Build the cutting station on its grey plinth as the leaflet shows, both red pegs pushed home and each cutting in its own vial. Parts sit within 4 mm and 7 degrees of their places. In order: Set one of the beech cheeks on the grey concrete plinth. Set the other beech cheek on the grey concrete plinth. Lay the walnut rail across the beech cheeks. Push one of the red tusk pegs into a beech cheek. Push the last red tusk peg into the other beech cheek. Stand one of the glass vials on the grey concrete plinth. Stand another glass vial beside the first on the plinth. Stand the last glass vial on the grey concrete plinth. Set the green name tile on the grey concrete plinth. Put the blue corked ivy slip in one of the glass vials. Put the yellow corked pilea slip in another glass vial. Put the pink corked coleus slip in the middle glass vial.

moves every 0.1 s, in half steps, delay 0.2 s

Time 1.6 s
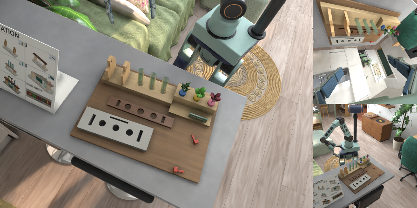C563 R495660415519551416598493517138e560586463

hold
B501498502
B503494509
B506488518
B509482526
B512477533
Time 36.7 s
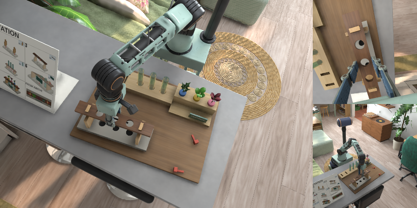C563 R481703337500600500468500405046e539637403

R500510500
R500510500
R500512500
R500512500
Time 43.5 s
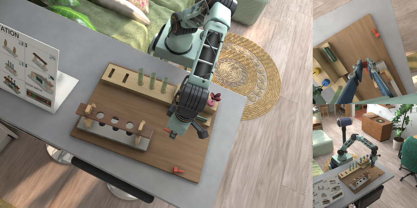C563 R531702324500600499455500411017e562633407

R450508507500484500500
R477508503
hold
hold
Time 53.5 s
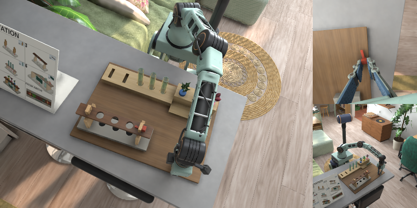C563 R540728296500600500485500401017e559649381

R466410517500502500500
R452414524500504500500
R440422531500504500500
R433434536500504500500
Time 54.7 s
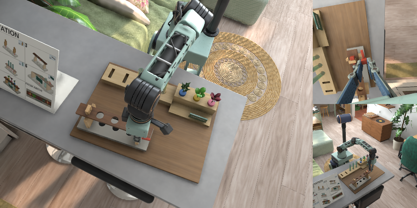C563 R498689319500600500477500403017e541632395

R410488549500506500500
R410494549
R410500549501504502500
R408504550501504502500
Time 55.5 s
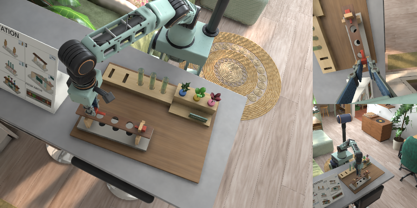C563 R459688340499600499471499404017e522633401

R430544540
R452550530
R473548519
R490540507501502502500
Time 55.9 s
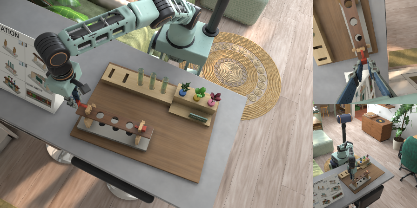C563 R445695348500600499469499405017e515636402

R500524500
hold
hold
hold
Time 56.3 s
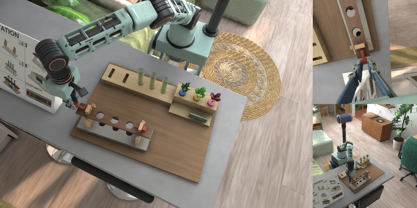C563 R443702350499600500468499405017e514636402

hold
R502500499
R502502499501498497500
R502506499
R500510500
R502510499
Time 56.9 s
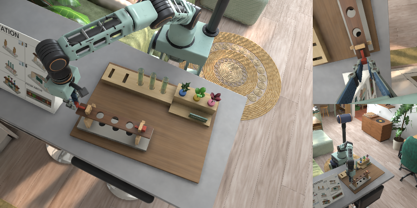C563 R443702350500600500469500405017e514637402

R502508499
R500508500
R500508500
R500510500
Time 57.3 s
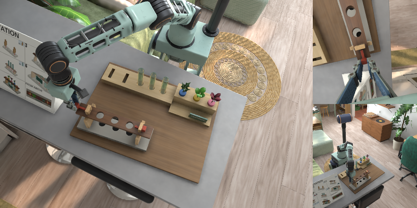C563 R443705350500600500469500405017e514637402

R500510500
R500500500
hold
hold
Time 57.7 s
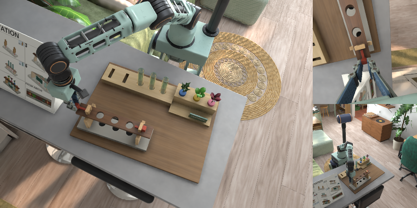C563 R443705350500600500469500405017e514637402

hold
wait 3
R499498498501500502500
R503498497
R507498497
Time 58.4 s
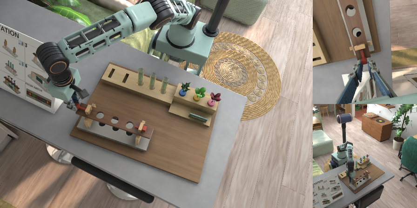C563 R443705350500600500469500405017e514637402

R510500498
R510500498
R511500495
R511498495
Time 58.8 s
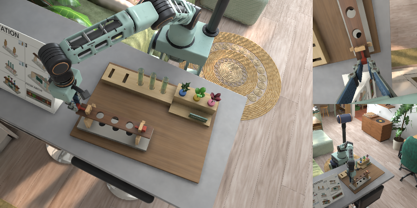C563 R444705349499600501469500405017e515636401

R511500495
R512500497
R512500497
R512500497
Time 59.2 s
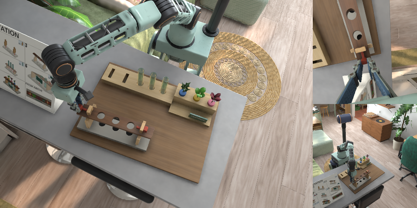C563 R447705348499600501469500405017e518635402

R511500495
R511500495
R510500498
R510500498
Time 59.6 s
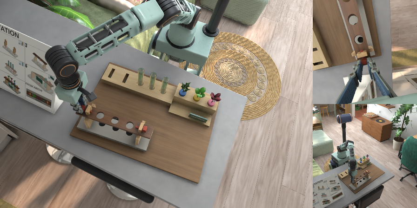C563 R449705347499600501469500405017e519634401

R509500496
hold
hold
hold
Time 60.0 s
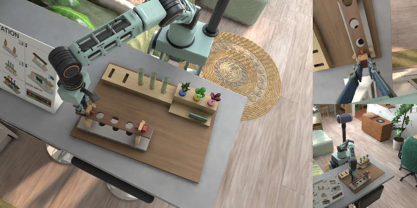C563 R451705347499600500469500405017e520633402

R500500500500500500517
hold
hold
hold
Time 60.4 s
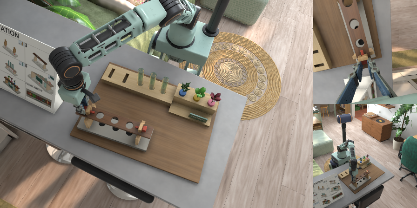C563 R451705347499600501469500405025e520633402

hold
hold
R500492500
R500472500
R501446502499502498500
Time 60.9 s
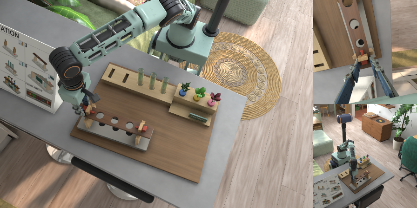C563 R451704347499600501469500405034e520633402

R507420506498508495500
R518404516495520489500
R535398530491538480500
R550400543486552473500
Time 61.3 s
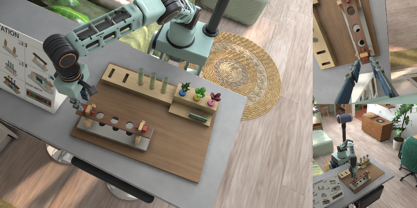C563 R453688348503600498462500407034e518631405

R564410555481558471500e543428571
R561430554481552473500e554432568
R537464529489528485500e535466530
R507494506e516498493
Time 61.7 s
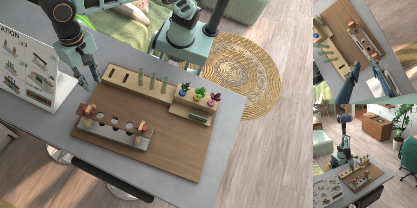C563 R464671358517597483432499426034e523621415

Re506512475
Re506512475
R508494508499506498508e517500488
R537474529487528490500e552460543
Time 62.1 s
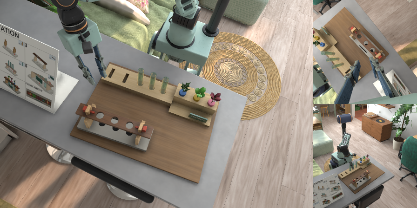C563 R467668360519596479427500431034e529618416

R564454555477546484500
R569452566476548485500
R559468553480540489500
R552478543483536490500
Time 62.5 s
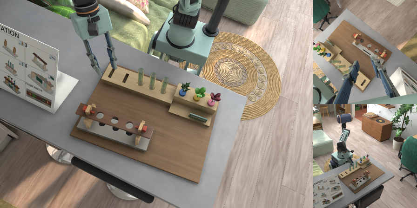C563 R478661370519590460411499454042e543606435

R549480546481536491500
R547480547480534494500e520508682
R549480546480534496500e538522654
R560478552483534497500e560534640
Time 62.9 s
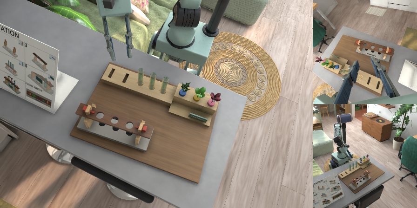C563 R488657379512581443402500480042e548603474

R568478559484530498500e572546632
R559484555487520499500e564544599
R543494538495510498500e543530557
R521500517
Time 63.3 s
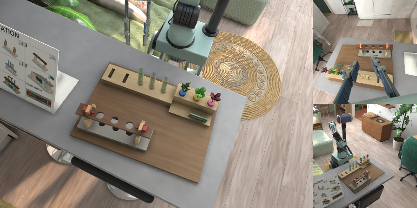C563 R500653390499574433400499501042e559609497

R507500506
R500500500500498500500
hold
hold
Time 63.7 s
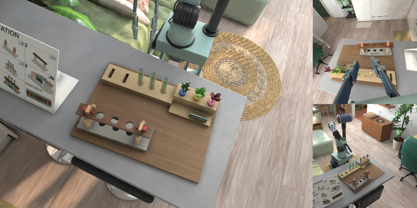C563 R504652393497573432400500504042e565614505

hold
R500506500
R500516500e499514498
R500528500e499530498
R500538500e499540498
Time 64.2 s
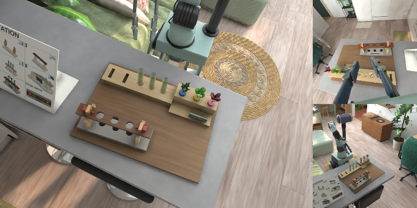C563 R504653393498573432400500503042e565615505

R500548500e500542500
R500550500e500542500
R500546500e500542500
R500540500e500540500
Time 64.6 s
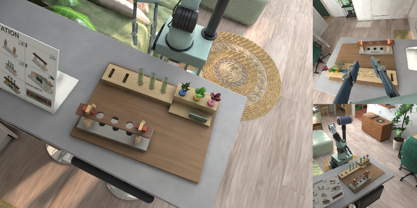C563 R504661393498573432400500503042e565621505

R500538500e499540498
R500538500e499540498
R500540500e500540500
R500540500e500540500
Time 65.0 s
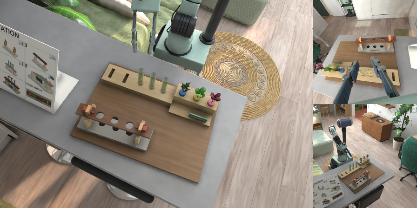C563 R504671393498573432400500503042e565630505

R500540500e500540500
R500540500e500540500
R500540500e500540500
R500538500e499540498
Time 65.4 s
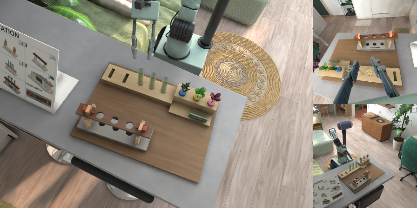C563 R504680393498573432400500503042e565639505

R500538500e499540498
R500538500e499540498
R500530500e499540498
R500516500e499528498
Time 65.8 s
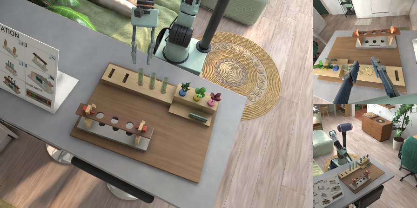C563 R504689393498573432400500503042e565650505

hold
hold
hold
hold
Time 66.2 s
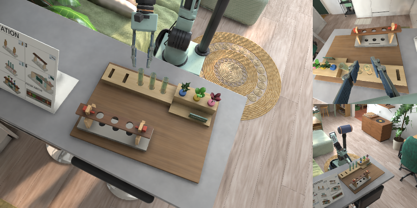C563 R504692393498573432400500503042e565654504

hold
R501518502
R501534502
R500538500
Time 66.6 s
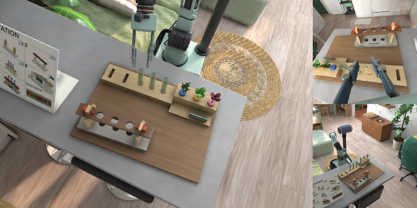C563 R504693393498573432400500503042e565654504

R502538499
R500532500
R500522500
R501512502
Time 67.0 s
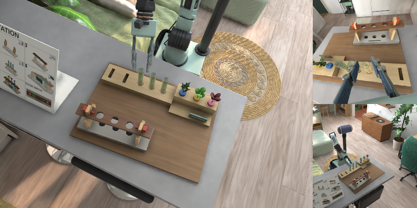C563 R505701393498573432400500503042e565654506

hold
hold
R499500498502500499480
hold
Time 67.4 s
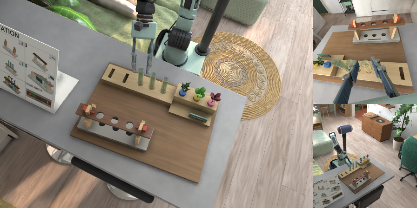C563 R505703393498573432400500503042e565655506

R500500500500500500500
hold
hold
hold
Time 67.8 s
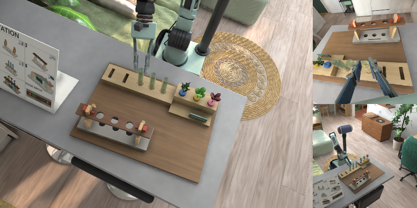C563 R505703393498573432400500503026e565655506

hold
Re486506513
Re475510522
R500498500e474510520
R500482500e485504511
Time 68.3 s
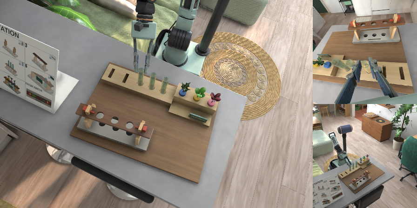C563 R505703393498573432400500503026e564655507

R500464500
R499452498
R498448496
R488444483
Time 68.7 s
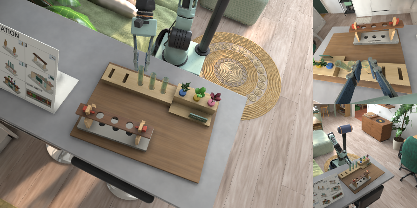C563 R504696393498573432400500503026e560656509

R475442468
R458444446500498500500
R447450431
R441458421
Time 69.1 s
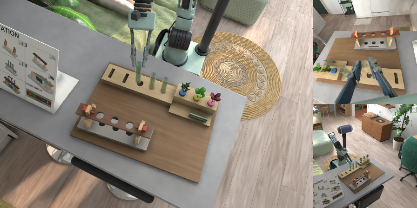C563 R501685388498574432400500503026e558652503

R438466420
R437472418
R437474418499498503500
R437480417
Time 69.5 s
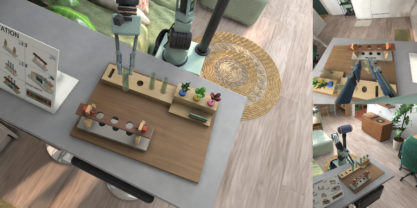C563 R488677372499574433400500502026e550644482

R435486417
R436494421
R443500431
R458508451
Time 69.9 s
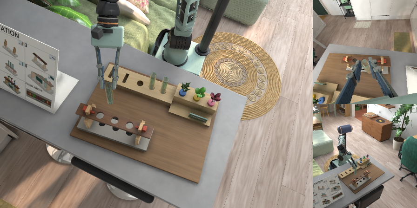C563 R473673352500574433400499500026e546644443

R475514469496500500500
R488508488
hold
hold
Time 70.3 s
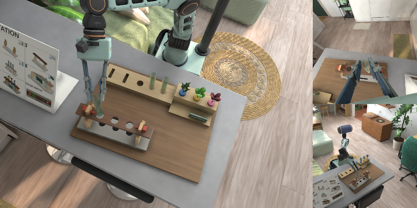C563 R466675344500573432400500500026e541647432

hold
R500502500
R502502499503500501500
R505504498
R505506498
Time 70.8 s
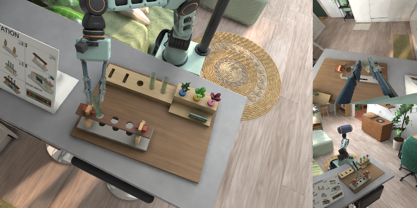C563 R466675344499573432400499500026e541647432

R502510499
R500512500
R500512500
R500510500
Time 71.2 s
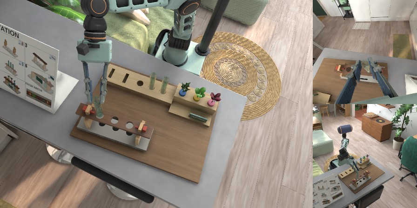C563 R467677344499574433400499500026e542647432

R501510502
hold
hold
R500500500502502499500
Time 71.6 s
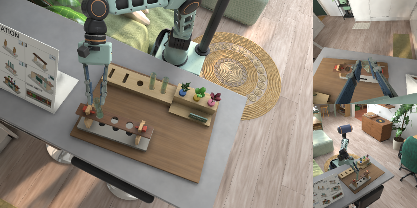C563 R467679344499574433400499500026e542647433

hold
R500500500500500500500
hold
R500502500
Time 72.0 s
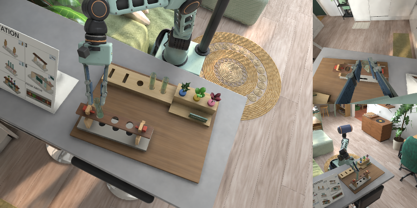C563 R467679344499574433400499501026e542647433

R500518500
R500536500
R500552500
R500560500
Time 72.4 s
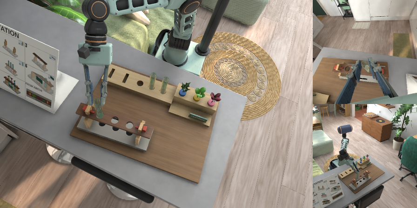C563 R467681344499574433400499501026e543647433

R500562500500500500500
R499556503
R499542503
R500530500
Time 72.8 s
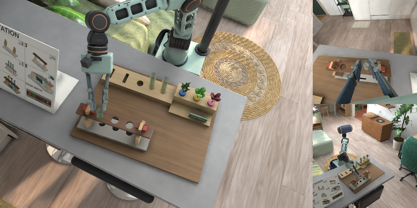C563 R467695344499574433400499501026e544646435

R500524500500500500500
R500522500
R501514502
hold
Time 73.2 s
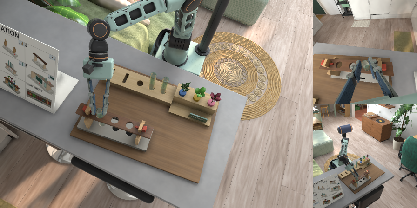C563 R467701344499574432400499500026e544646435

hold
hold
R500500500500500500510
R500500500500500500507
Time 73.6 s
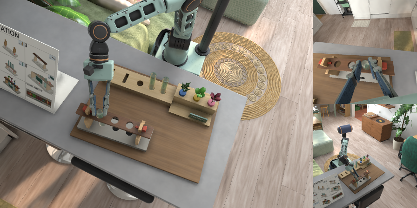C563 R467703344499574432400499500026e544646435

hold
hold
R499492503
R500472509
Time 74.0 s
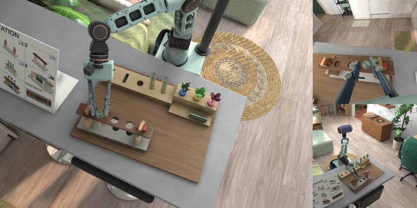C563 R467702344499574432400499500033e544646435

R506456517
R518452529
R536458541
R557466558
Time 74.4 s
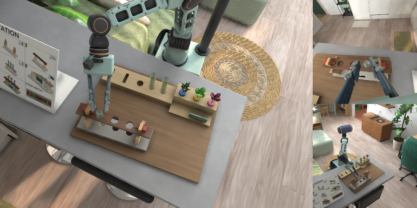C563 R468696346499574432400499501033e544645437

R573476566
R579486570
R581494569500500500509
R583498568
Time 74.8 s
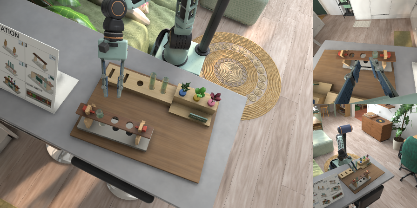C563 R483689361498573432400499501033e548642468

R582502566501502497500
R583506568
R581508564
R580510561
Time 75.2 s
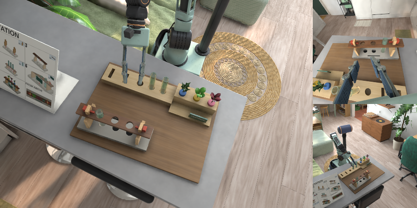C563 R499689374497573431400499503042e551646489

R570512554502500499500
R550512539
R530510524
R513504510
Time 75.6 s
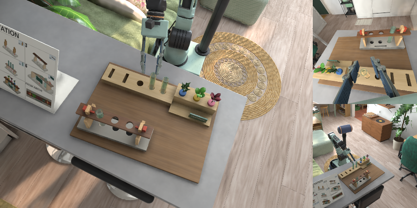C563 R515692386496573431400498504042e560655507

hold
hold
hold
R500516500
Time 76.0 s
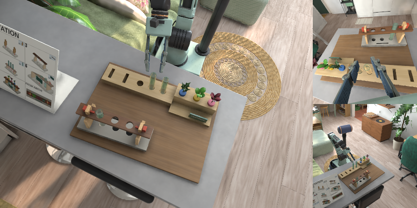C563 R517692388497573432400499503042e562657511

R500532500499498498500
R500536500
R498534501
R500528500
